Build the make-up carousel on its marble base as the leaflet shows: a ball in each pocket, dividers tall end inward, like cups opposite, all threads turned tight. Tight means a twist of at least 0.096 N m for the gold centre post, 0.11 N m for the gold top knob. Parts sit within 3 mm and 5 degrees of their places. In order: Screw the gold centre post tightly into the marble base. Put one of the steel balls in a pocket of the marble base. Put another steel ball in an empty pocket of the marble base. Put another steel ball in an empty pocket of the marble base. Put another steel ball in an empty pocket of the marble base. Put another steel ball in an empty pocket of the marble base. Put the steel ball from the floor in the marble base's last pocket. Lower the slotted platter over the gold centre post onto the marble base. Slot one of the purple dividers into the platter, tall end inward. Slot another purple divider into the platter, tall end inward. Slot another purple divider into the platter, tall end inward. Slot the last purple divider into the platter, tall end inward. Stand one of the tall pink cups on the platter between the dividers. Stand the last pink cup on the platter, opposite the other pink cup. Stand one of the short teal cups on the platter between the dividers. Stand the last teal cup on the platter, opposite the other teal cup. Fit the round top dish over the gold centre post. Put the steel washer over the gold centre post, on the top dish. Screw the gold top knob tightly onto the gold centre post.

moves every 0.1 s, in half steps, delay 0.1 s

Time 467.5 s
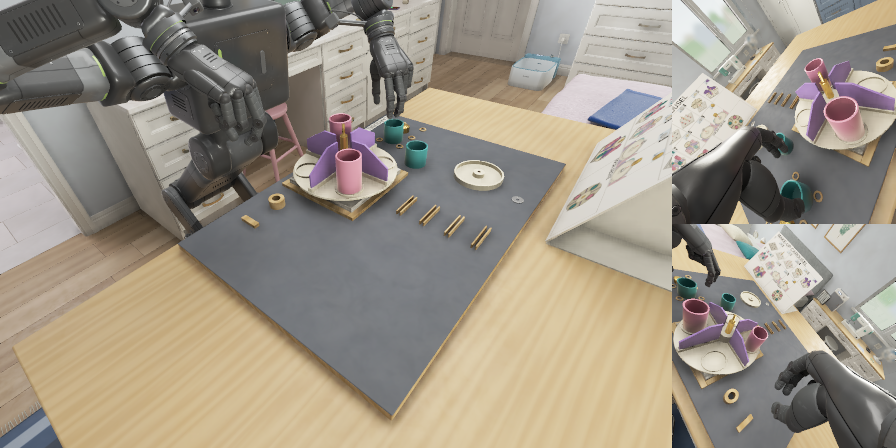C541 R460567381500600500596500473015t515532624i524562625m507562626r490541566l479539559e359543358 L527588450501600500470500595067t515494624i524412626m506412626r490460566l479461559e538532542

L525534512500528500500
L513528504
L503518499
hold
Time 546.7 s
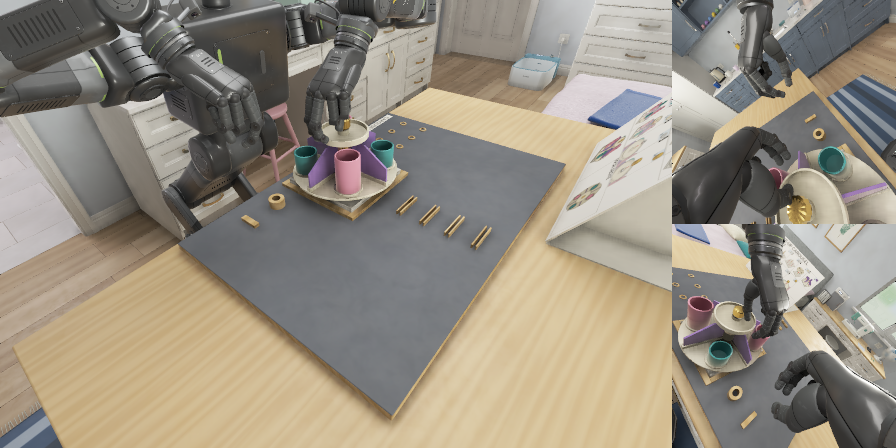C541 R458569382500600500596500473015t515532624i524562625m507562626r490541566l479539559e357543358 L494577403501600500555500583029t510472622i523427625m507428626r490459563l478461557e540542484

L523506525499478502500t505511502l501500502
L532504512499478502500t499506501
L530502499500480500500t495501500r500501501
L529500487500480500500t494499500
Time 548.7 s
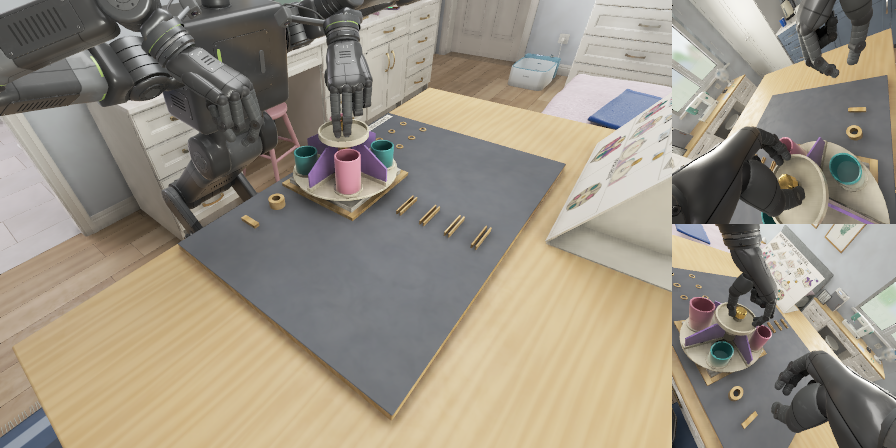C541 R458569383500600500596500473015t515532624i524562625m507562626r490541566l479539559e358543358 L501578408500600500489500599042t521485625i523428625m507428626r490460566l479461559e539531491

L528500480500480500500t494497500
L520500474500480500500t496495499
L508502470500480500500t499494499
L495502469500480500500t501493499
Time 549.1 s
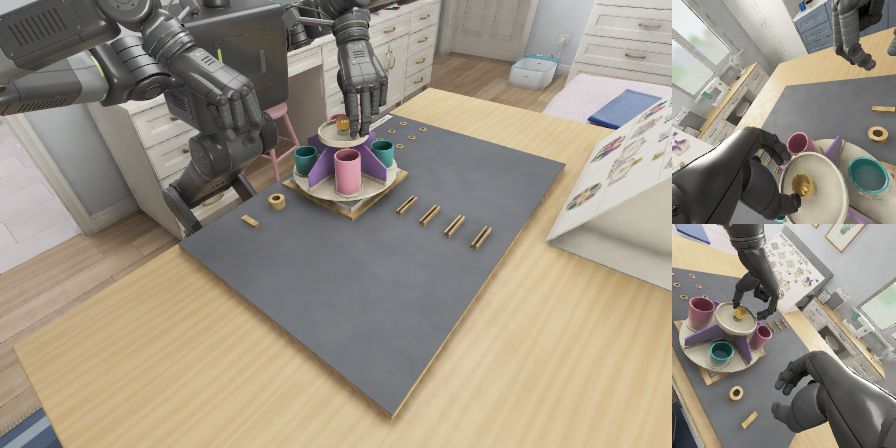C541 R458569383500600500596500473015t515532624i524562625m507562626r490541566l479539559e357544358 L506577406500600500477500597045t513488625i523428625m507428626r490460566l479461559e539531490

L484502474500480500500t503493500
L475500483500480500500t506494500e503488521
L468502493500480500500t508497501
R495500497 L466502505500480500500t509502501
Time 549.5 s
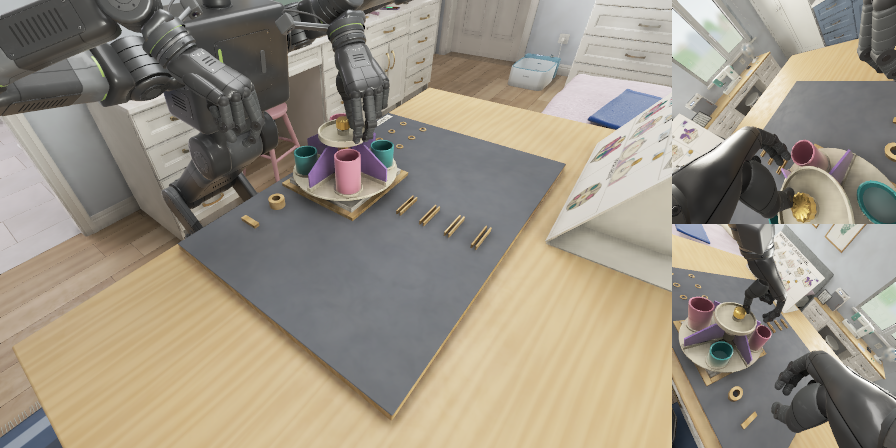C541 R459569383500600500596500473015t515532624i524562625m507562626r490541566l479539559e357544358 L506577401500600500463500593033t508476623i523428625m507428626r490460566l479461559e536529484

L472504520501480498500t508506502
L485504530501480498500t505509502
L499504533500480500500t501510501
L512504530500480500500t498509501
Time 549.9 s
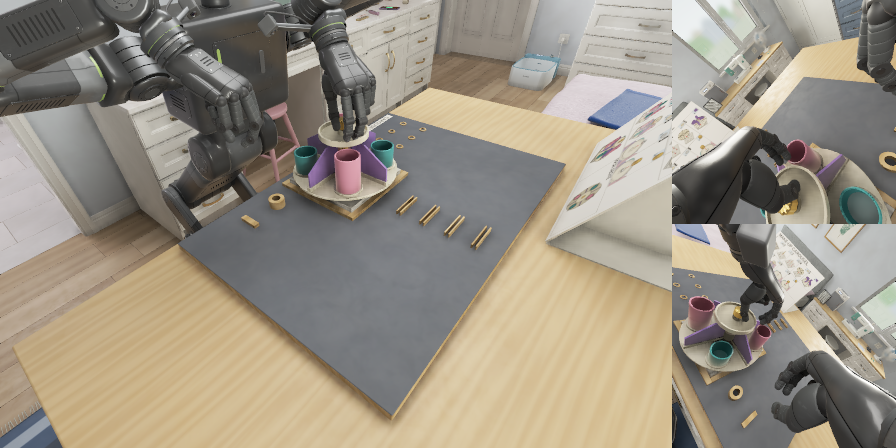C541 R458569383500600500596500473015t515532624i524562625m507562626r490541566l479539559e357543358 L501577403501600500452501588030t519473624i523428625m507428626r490460566l479461559e533525482

L520504523502480501500t495507500
L528502516503480499500t493504500
L525502508500484500500t492500500
L517500502500492500500t493496500
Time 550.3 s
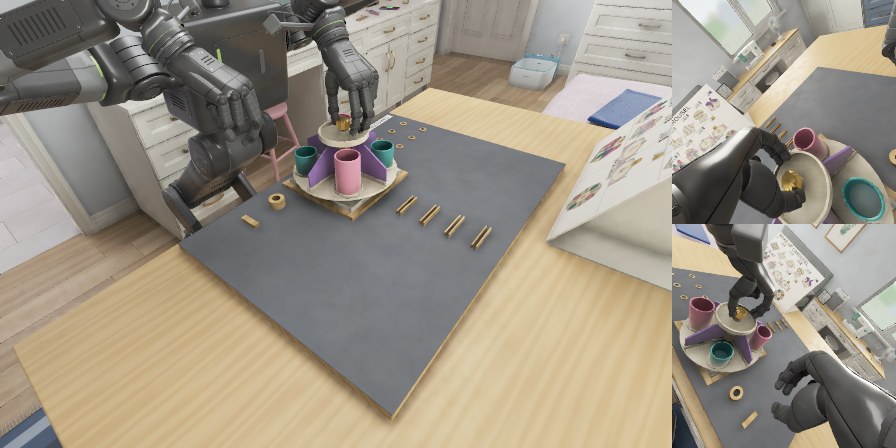C541 R458569383500600500596500473015t515532624i524562625m507562626r490541566l479539559e358543358 L504578409500600500439500579044t520487625i523428625m507428626r490460566l479461559e534524485

Lt495494499
Lt498494499
Lt500495499
L498500495t501495500
L509500491500492500500t502495500
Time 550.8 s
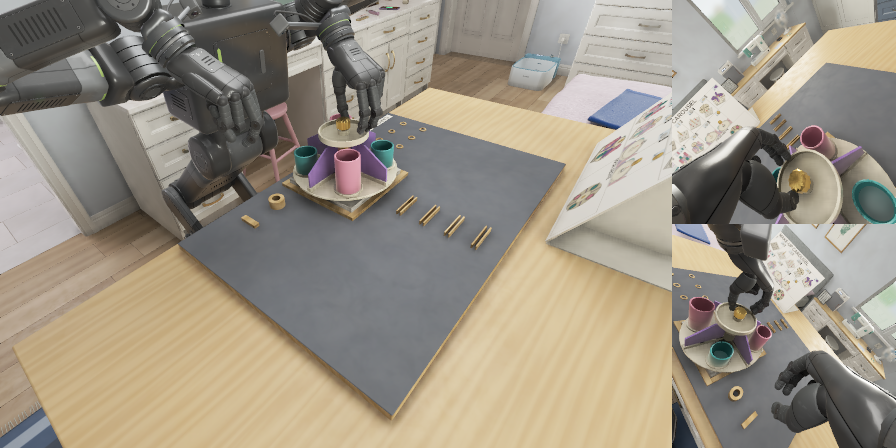C541 R458569383500600500596500473015t515532624i524562625m507562626r490541566l479539559e358543358 L507578410500600500436500577040t512483624i523428625m507428626r490460566l479461559e534524486

L521502486500484500500t502495500
L522502478500480500500t503494500e514500536
L512502470500480500500t504494500
L500500469500480500500
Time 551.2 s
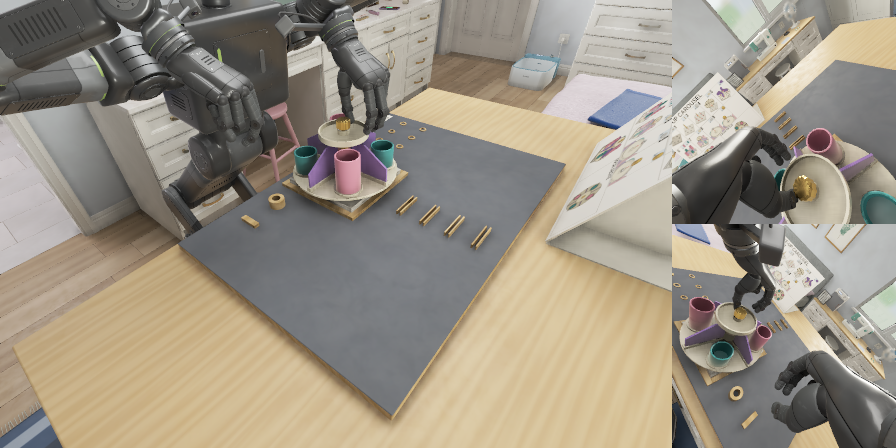C541 R458569383500600500596500473015t515532624i524562625m507562626r490541566l479539559e357543358 L509578409500600500431500573039t512482624i523428625m507428626r490460566l479461559e534524485

L487500471500480500500t506497500
L477502480501480498500t507500500
L470502489501480498500t507503500
L469504505500480500500t505506501
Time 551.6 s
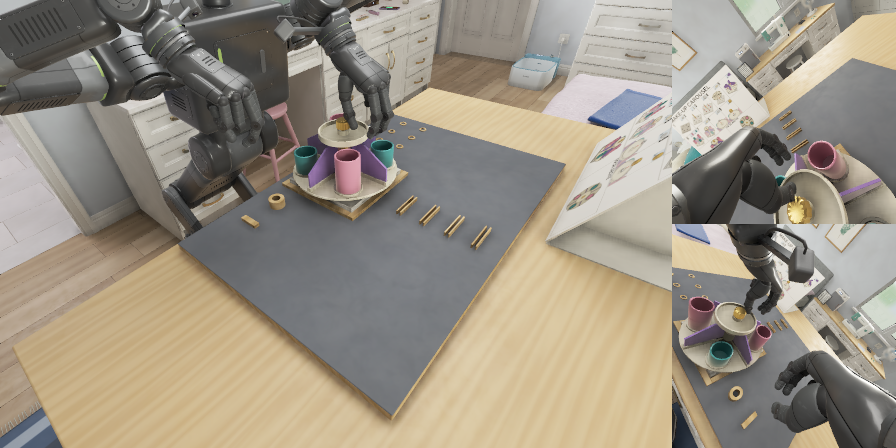C541 R459569383500600500596500473015t515532624i524562625m507562626r490541566l479539559e357543358 L509577403500600500421500562030t514472624i523428625m507428626r490460566l479461559e530523478

L472502515500478500500t502509501
L480502526500478500500t499509501
L489502530500480500500t496509501
L503502530500482500500t495507500
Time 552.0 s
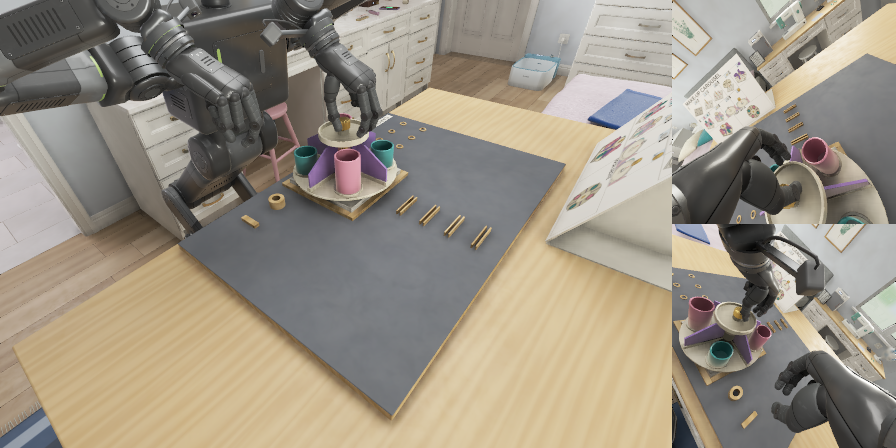C541 R458569383500600500596500473015t515532624i524562625m507562626r490541566l479539559e358543358 L504578406500600500413500550034t521477624i523428625m507428626r490460566l479461559e526521475

L514500529501480498500t493504500
L525500521503480499500t493500500
L530500511502480501500t493497500
L532502498500480500500t496494500
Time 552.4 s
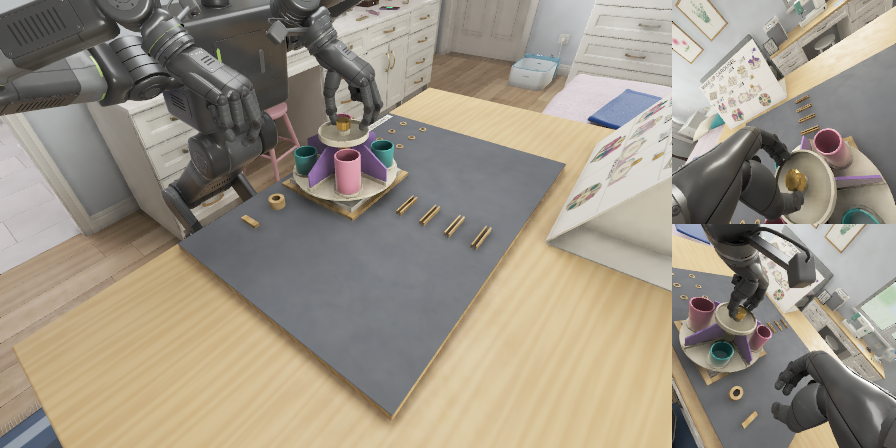C541 R458569383500600500596500473015t515532624i524562625m507562626r490541566l479539559e358543358 L506578412500600500407501538044t516487625i523428625m507428626r490460566l479461559e527520477

L529502487500480500500t499493499
L520502478501480498500t501493499e517498533
L509500473501480498500t503494500
L495500469500480500500t505496500
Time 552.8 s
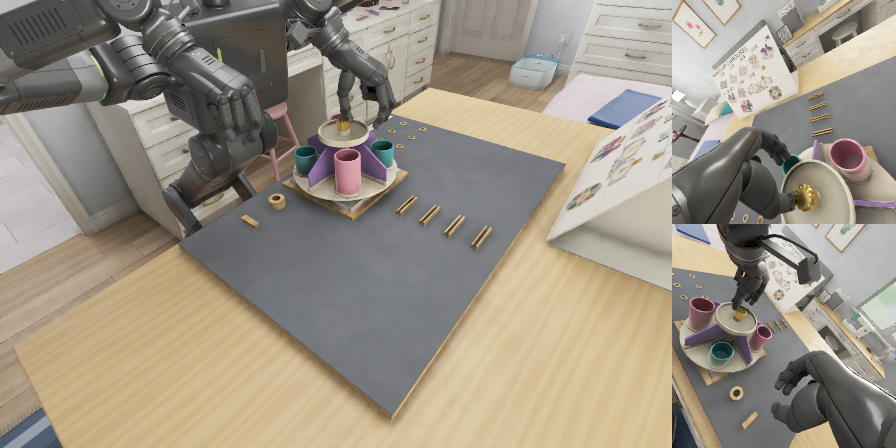C541 R459569383500600500596500473015t515532624i524562625m507562626r490541566l479539559e358543358 L511578412500600500404500527040t510483624i523428625m507428626r490460566l479461559e527520476

L484500470500480500500t508499501
L473502478500480500500t508503501
L467504490500480500500t507507502
L464504505500480500500t504510502e507482526
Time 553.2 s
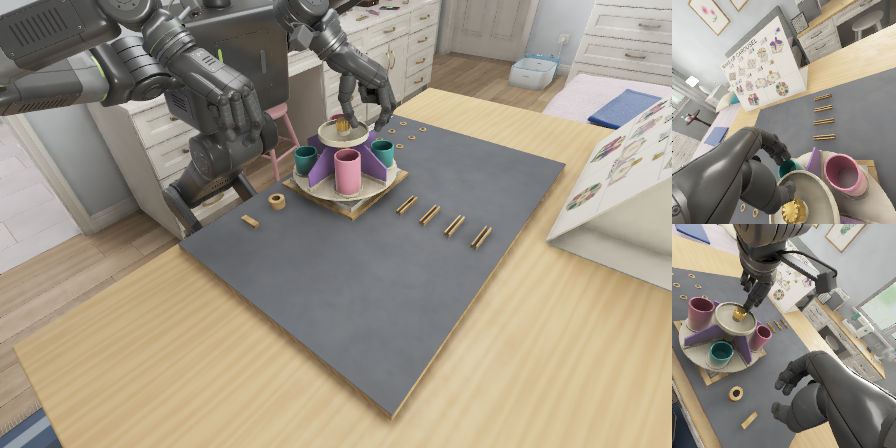C541 R459569383500600500596500473015t515532624i524562625m507562626r490541566l479539559e358544358 L511577408500600500401500513029t513472623i523428625m507428626r490460566l479461559e522520470

L470502516500480500500t501511501e506468537
L478500527501480498500t498509501e515470546
L488502532500480500500t495507500e526480551
L500502531500480500500t493503500e529476559
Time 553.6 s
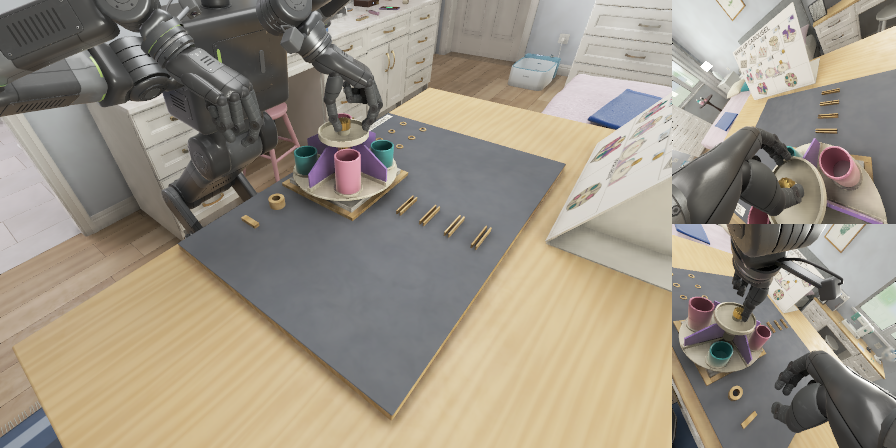C541 R458569383500600500596500473015t515532624i524562625m507562626r490541566l479539559e358543358 L506578409500600500400500499037t522480625i523428625m507428626r490460566l479461559e518516468

L513500529500480500500t493499500e526470564
L522500520503480499500t494496500e528476561
L526500511502482501500t496493499
L529500496500480500500t499492499
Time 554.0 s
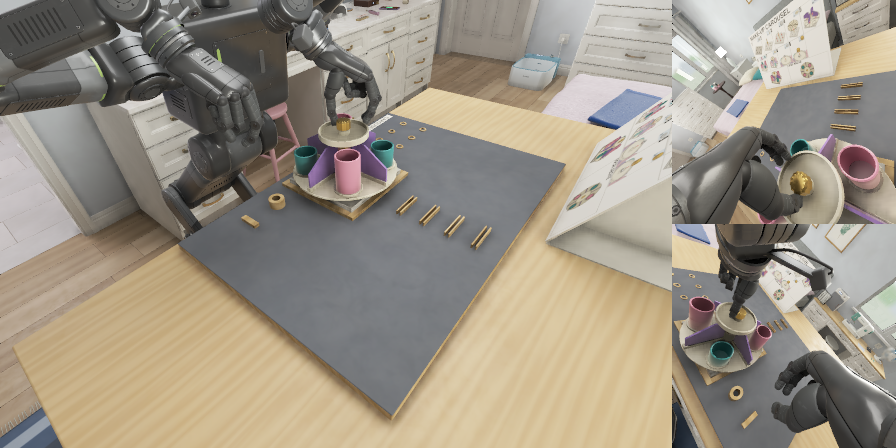C541 R458569383500600500596500473015t515532624i524562625m507562626r490541566l479539559e358543358 L507578416500600500401500484045t514488625i523428625m507428626r490460566l479461559e517512471

L527500486500480500500t502492499
L519502476501480498500t504494500
L508502470500480500500t507495500
L495502466500480500500t509498501
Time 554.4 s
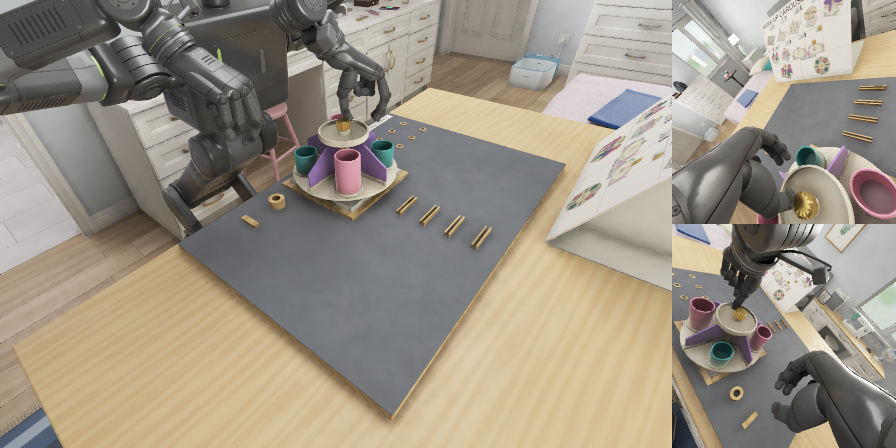C541 R458568383500600500596500473015t515532624i524562625m507562626r490541566l479539559e358543358 L512577416500600500404500471036t508479623i523428625m507428626r490460566l479461559e517513470

L483502467500480500500t510503501e516510508
L472504475501480498500t507507502e514508507
L464502487501480498500t504510502e517502515
L458500499500480500500t500510501
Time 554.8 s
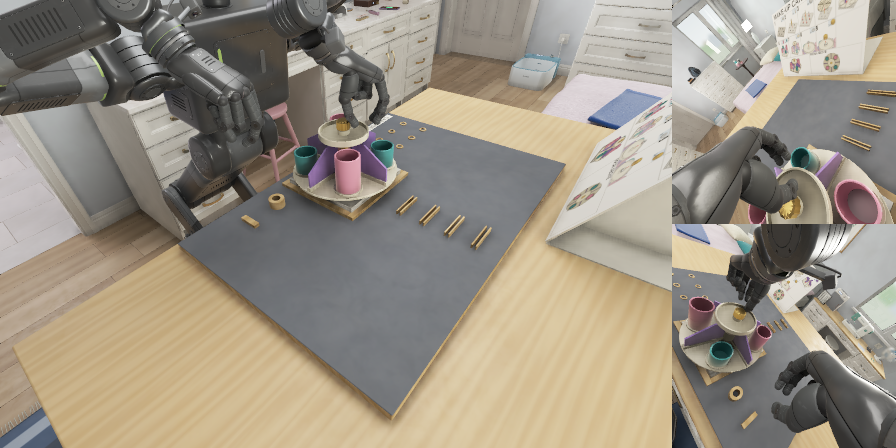C541 R459569383500600500596500473015t515532624i524562625m507562626r490541566l479539559e357543358 L510577411500600500409500458030t519472623i523428625m507428626r490460566l479461559e513516464

L456498507500480500500t497509501
L469498505t496506500
L482500496t496503500
L493500492t497497500
